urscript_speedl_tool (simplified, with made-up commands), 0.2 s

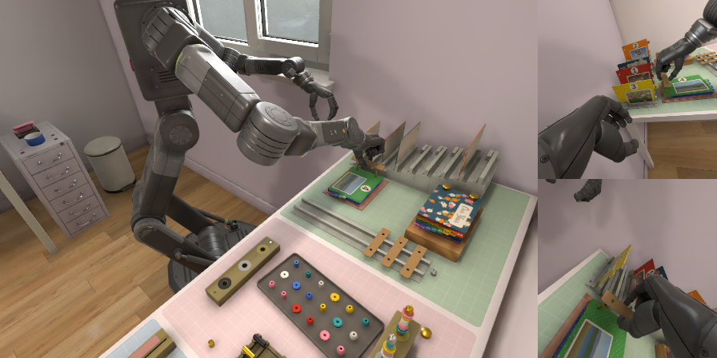R 280 573 823, 28 96 5, 65 -23 73, 10, tips 15 28 125, 15 63 125, 6 44 72, -10 40 64, -22 40 58. L 170 528 1062, 5 93 -37, -94 18 30, 31, tips 15 -24 124, 21 -70 125, 4 -69 125, -12 -70 122, -28 -72 109. Base. Camera 644, -4 60 80, 100 7 0

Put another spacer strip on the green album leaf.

right: speedl(in_tool([0.014, -0.009, 0.065, 0.00, 0.00, 0.00]), a=5)
right: rq_move(236)
right: set_thumb([0.000, 0.000, 0.000])
right: set_index([0.000, 0.000, 0.000])
right: set_middle([0.000, 0.000, 0.000])
right: set_ring([0.000, 0.000, 0.000])
right: set_little([0.000, 0.000, 0.000])
left: speedl(in_tool([0.000, 0.000, 0.000, 0.00, 0.00, 0.00]), a=5)
left: rq_move(173)
left: set_thumb([0.000, 0.000, 0.000])
left: set_index([0.000, 0.000, 0.000])
left: set_middle([0.000, 0.000, 0.000])
left: set_ring([0.000, 0.000, 0.000])
left: set_little([0.000, 0.000, 0.000])
set_base([0.000, 0.000, 0.00])
